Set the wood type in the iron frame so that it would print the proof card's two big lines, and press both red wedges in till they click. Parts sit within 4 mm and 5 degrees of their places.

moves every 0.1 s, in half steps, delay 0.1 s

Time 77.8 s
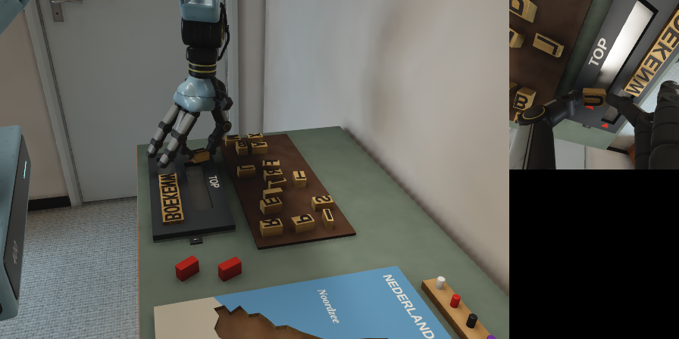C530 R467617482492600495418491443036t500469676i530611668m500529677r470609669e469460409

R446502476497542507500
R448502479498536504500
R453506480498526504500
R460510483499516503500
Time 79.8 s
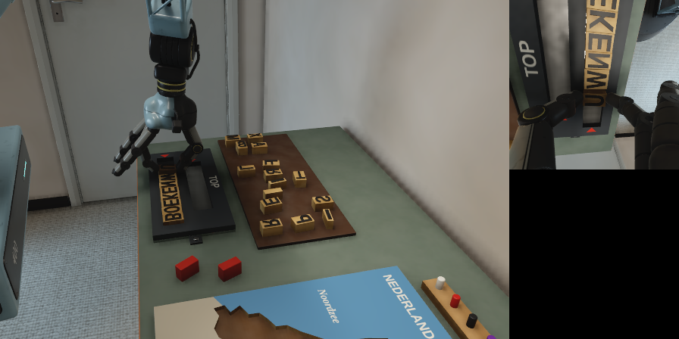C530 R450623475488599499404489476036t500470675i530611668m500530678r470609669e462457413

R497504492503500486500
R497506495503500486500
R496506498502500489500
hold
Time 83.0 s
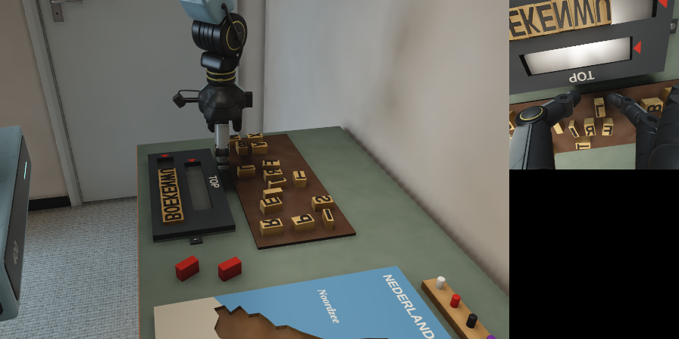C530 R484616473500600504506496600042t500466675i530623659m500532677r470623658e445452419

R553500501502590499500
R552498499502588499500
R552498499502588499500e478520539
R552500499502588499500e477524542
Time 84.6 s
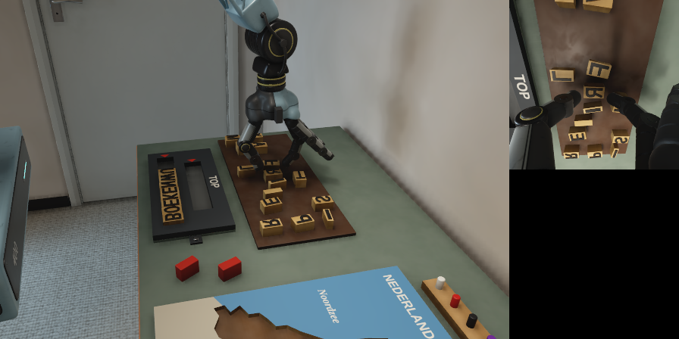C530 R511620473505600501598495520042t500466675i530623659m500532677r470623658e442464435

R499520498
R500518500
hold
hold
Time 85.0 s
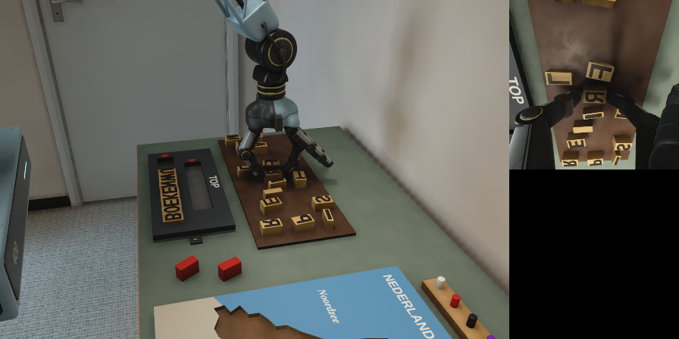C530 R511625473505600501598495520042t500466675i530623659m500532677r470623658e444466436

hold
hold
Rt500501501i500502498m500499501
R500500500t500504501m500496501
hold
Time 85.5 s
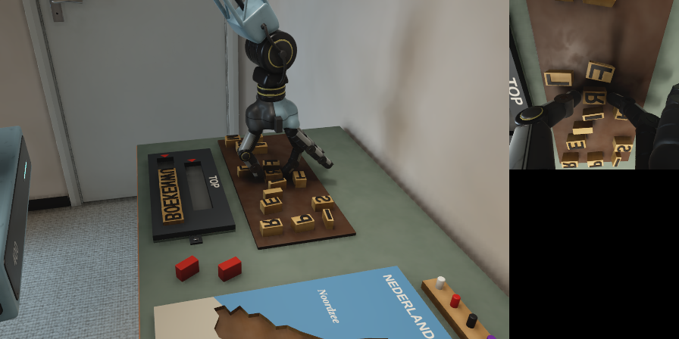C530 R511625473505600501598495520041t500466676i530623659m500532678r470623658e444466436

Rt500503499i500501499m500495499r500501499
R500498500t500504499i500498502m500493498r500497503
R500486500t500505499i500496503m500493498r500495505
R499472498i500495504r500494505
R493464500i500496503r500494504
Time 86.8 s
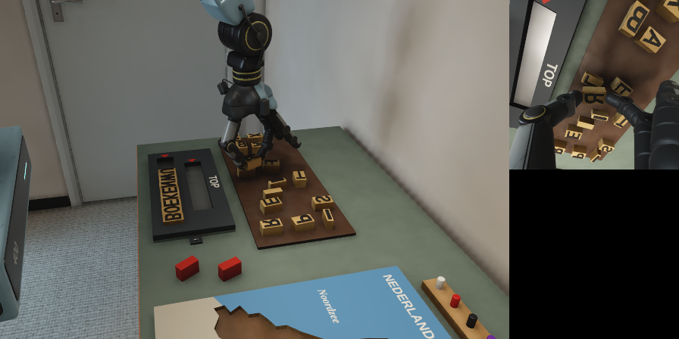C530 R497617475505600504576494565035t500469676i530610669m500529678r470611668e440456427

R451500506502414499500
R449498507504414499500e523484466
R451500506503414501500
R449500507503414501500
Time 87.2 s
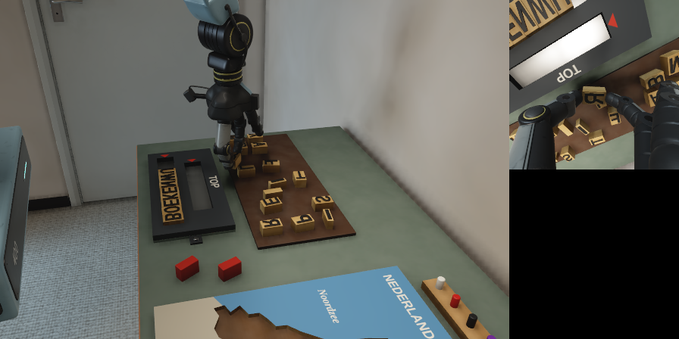C530 R487617477503600508523492597035t500469676i530610669m500529678r470611668e444452420

R449500507503412501500
R451498506504412502500
R451500506502414503500
R452502508502414503500
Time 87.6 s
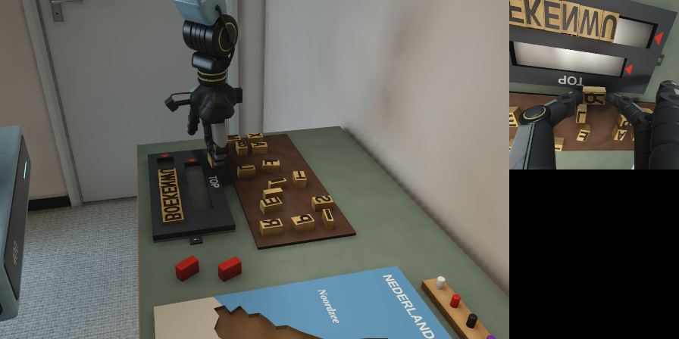C530 R476617478498599510461490592035t500469676i530610669m500529678r470611668e450451414

R451500509501414502500
R452500508499414503500
R451500509501414504500e527514494
R451502509501414504500e525516498
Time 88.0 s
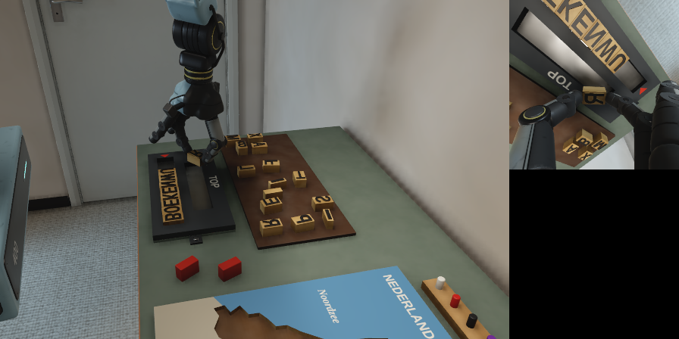C530 R466617479491599507415489552035t500469676i530610669m500529678r470611668e457452411

R449500507501416504500
R449500507499426503500
R452504508499440503500
R455510508501462502500
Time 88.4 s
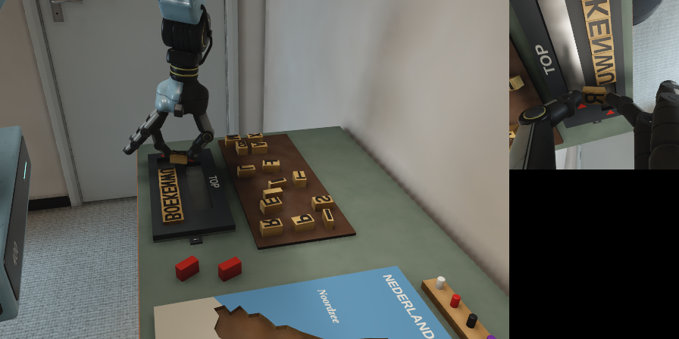C530 R456617481487599500401487496035t500469676i530610669m500529678r470611668e461456411

R466512506500482500500
R481508503500494500500
R493504500
hold
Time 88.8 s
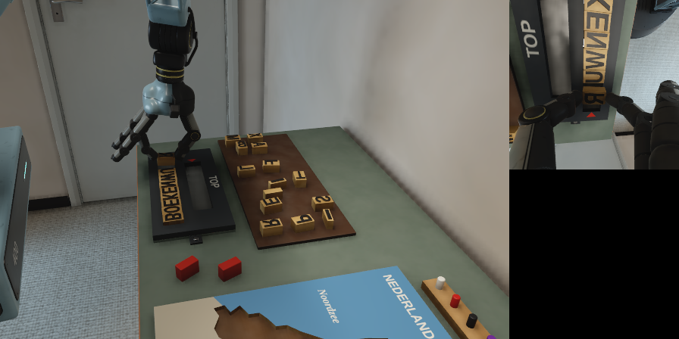C530 R448619482487599497404487477035t500469676i530610669m500529678r470611668e461458414

hold
R497508499
R499518498497502499500
R499520498
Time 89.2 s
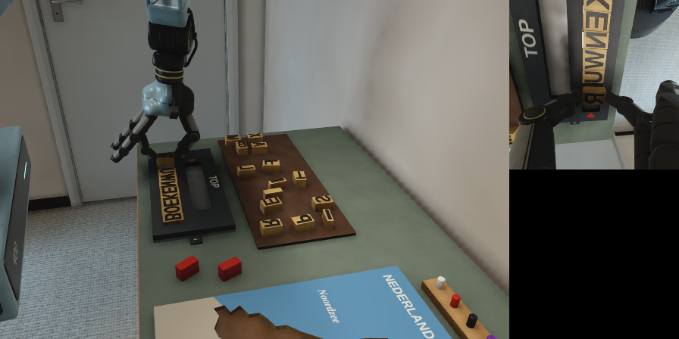C530 R448619482487599497404487477035t500469676i530610669m500529678r470611668e461458415

R500514500499500498500
R504506499
R504504499
R504504499
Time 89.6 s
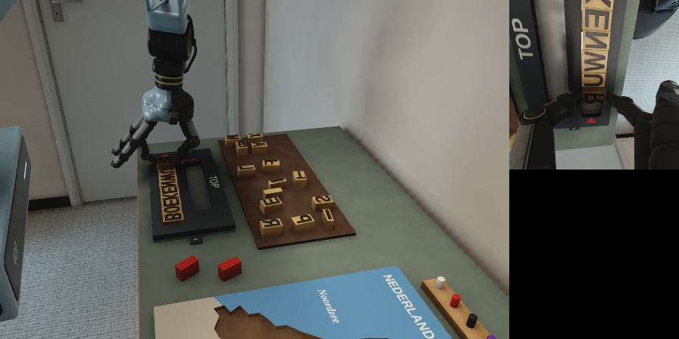C530 R448623481488599496403487478035t500469676i530610669m500529678r470611668e461460417

hold
R501502497501500494500
R498504494502500492500
R494504492502500489500
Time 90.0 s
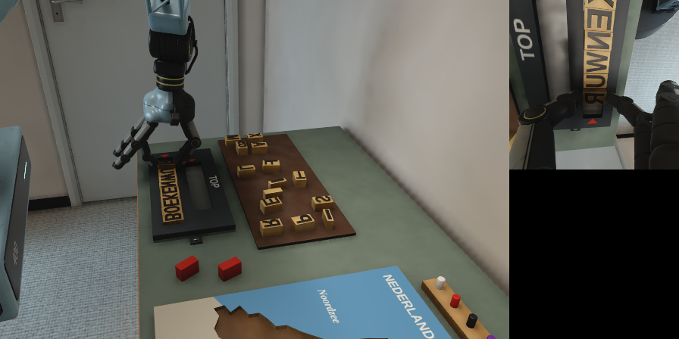C530 R449623481489599497403488478035t500470676i530610669m500529678r470611668e460460417

R497506492501500487500
R495506496503500486500
R496506498502500489500
hold
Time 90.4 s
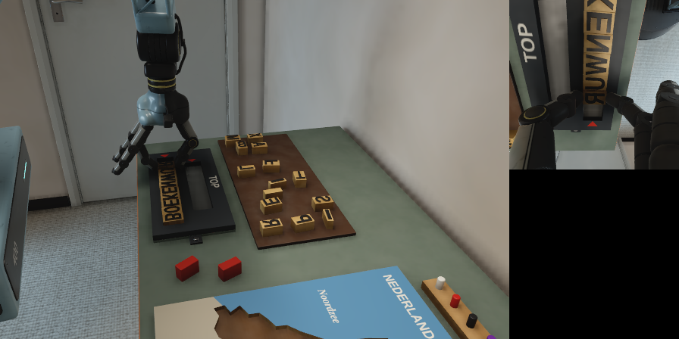C530 R448624480497600499403497478035t500470676i530610669m500529678r470611668e452456420

R499504498
R499504498500500500500
hold
hold
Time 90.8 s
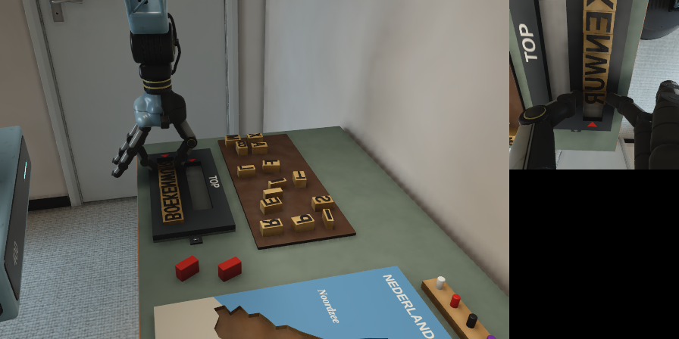C530 R448624480500600500403500477035t500470676i530610669m500529678r470611668e449456422

Rt500503499i500503498m500495499r500502499
Rt500501500i500501499m500498500r500501500
Rt500499500i500501500m500501500
hold
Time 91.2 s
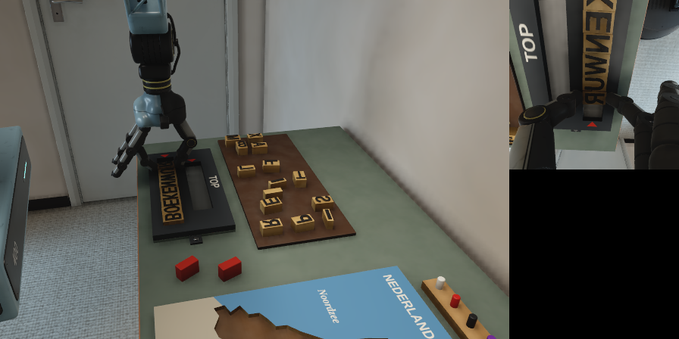C530 R448624480500600500403500477036t500470676i530611668m500529678r470612667e448455422

Rt500499500i500499501m500501500
Rt500498500m500501500
Rt500496500m500503500
hold
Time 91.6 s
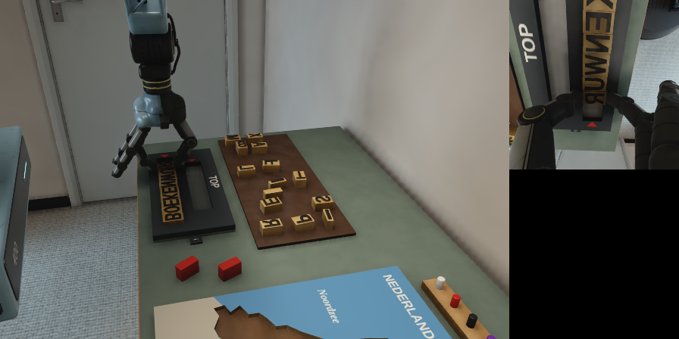C530 R448624480500600500403500477038t500469676i530610669m500530678r470611668e448455422

Rt500496500m500504500
hold
R500500500t500497501m500503501
R500490500
R501478502i500512490m500501501r500512490
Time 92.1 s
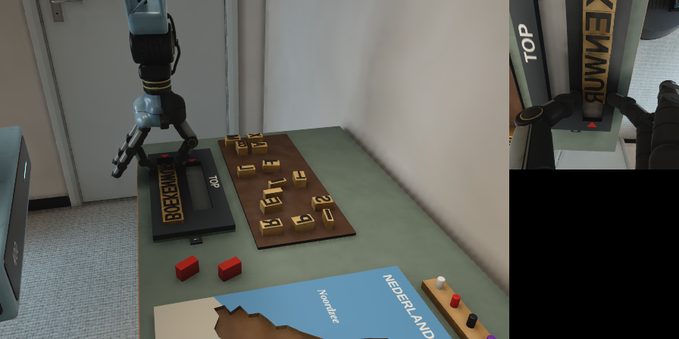C530 R448624480500600500403500477043t500466675i530610669m500533678r470611668e449456422

R506466506t500502499i500514489m500496499r500513489
R517464515t500501500i500508493m500498500r500508493
R534474533500502500500i500506495r500505496
R549486549499504503500r500505496
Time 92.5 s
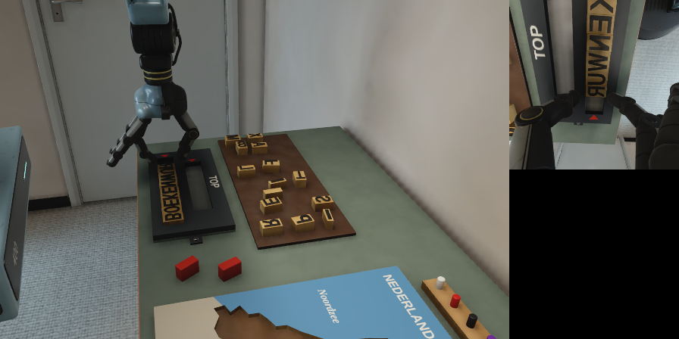C530 R449619482500600500403500477043t500465676i530621660m500532678r470617663e449453418

R562494562499504503500
R571498571499504503500r500505495
R572500572501504502500e538544525
R573500574501506502500r500504497e535546525
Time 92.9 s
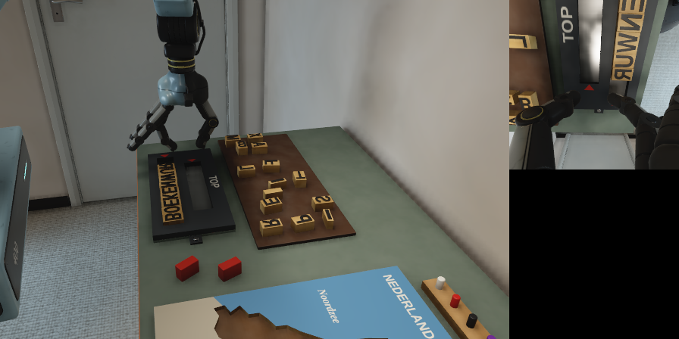C530 R461616494499600499402498480043t500465676i530625657m500533678r470622660e457459420

R575500573501506502500r500503497e535548525
R572500572501504502500r500504496e535552525
R566502567501504502500r500502498e531550525
R557506558e525548524
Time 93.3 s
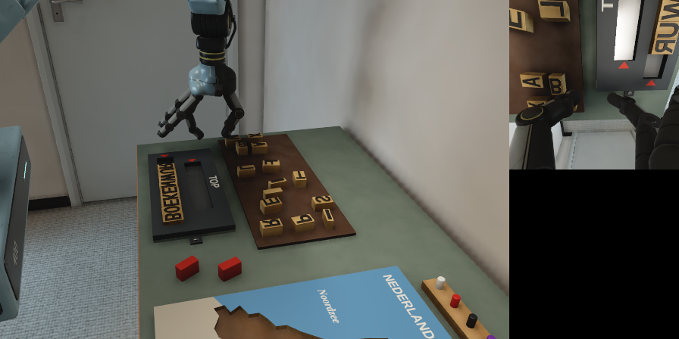C530 R476616509496600499401496484043t500465676i530625657m500533678r470623658e465469425

R542510542503502501500e518538519
R528514527
R512510514
hold
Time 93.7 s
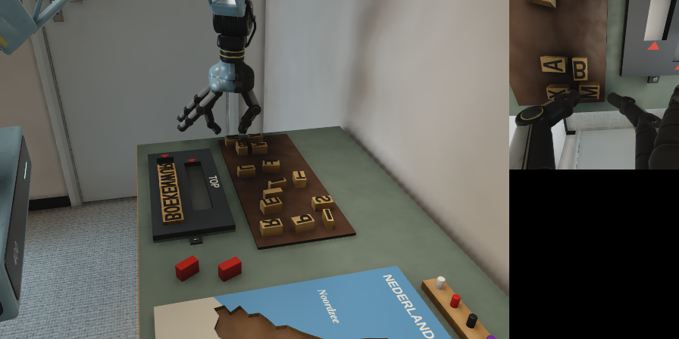C530 R485618518495600499401495485043t500465676i530625657m500533678r470625657e469478429

hold
hold
hold
R502506499
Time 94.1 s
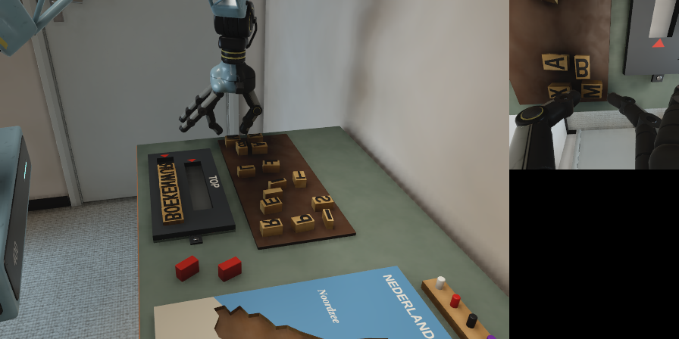C530 R485619519495600500401496485043t500465676i530625657m500533678r470625657e469479430

R503512498501498497500
R502520499
R499522498500498500500
R499520498
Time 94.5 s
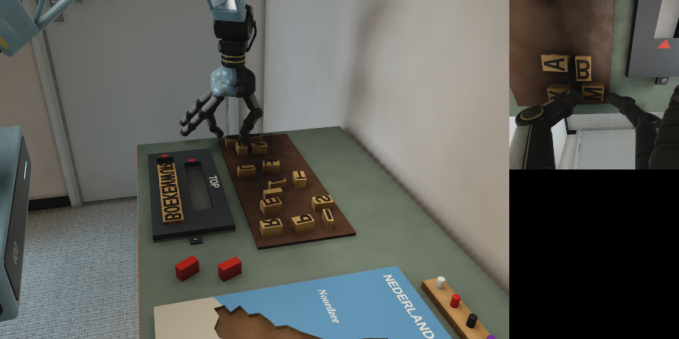C530 R486622519497600500401497484043t500465676i530625657m500533678r470625657e469480431

R502516499
R500508500
hold
R500500500
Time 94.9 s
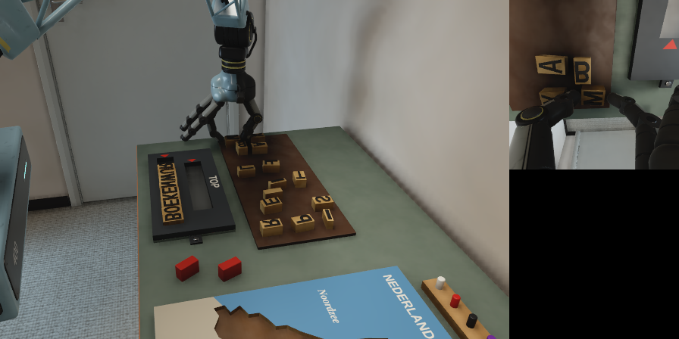C530 R486625519496600500401496484043t500465676i530625657m500533678r470625657e470482432

hold
Rt500502500m500498500
Rm500499500
Rt500504499i500498501m500494499r500498502
Rt500502500i500500499m500498500r500501500
Ri500501499
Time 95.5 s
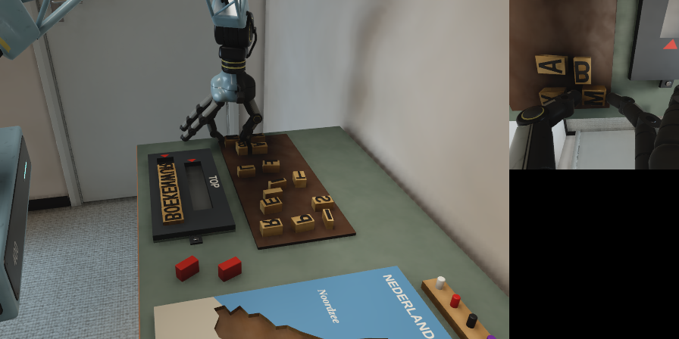C530 R486625519496600500401496484040t500467676i530624658m500531678r470624657e470482432

Rt500504499i500498502m500495499r500497502
R500496500i500495505r500494505
R500484500t500505499i500493506m500494498r500494505
R499470498i500492506r500497502
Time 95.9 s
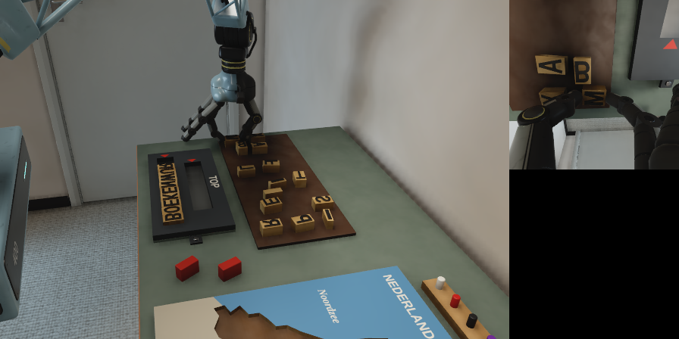C530 R486625519496600500401496484036t500469676i530622659m500529678r470619662e470482432

R493462493i500494505r500499501
R480466484i500493505
R460476469499500503500r500502499
R440486453499498503500i500498501m500494499
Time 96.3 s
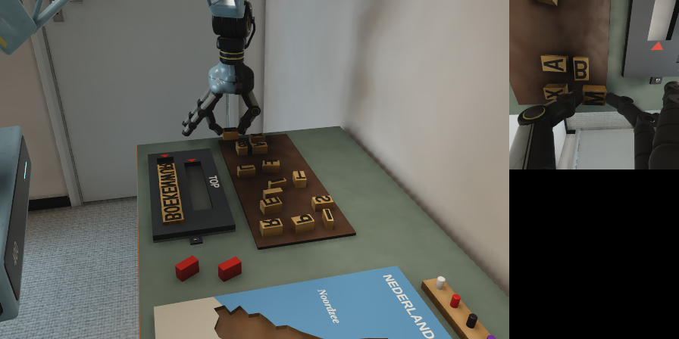C530 R484618518496600500401496484036t500469676i530614666m500529678r470613667e468477429

R423494438499496506500i500498501
R412498431498494508500i500497502
R408500429498494508500i500496502r500499501
R410502430497494509500
